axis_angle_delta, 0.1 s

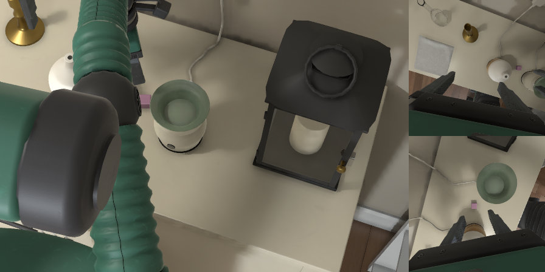R 599 -15 976, 2 -11 -99, -90 -44 3, 58. L 579 228 1083, 0 0 -100, 0 -100 0, 110. Camera -84 -292 2109, 44 8 -89, 23 -97 2

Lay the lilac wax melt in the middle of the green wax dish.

right position: 0.9 0.2 -5.1; rotation: -0.10 -0.13 -0.99 9.6
left position: 0.0 0.0 0.0
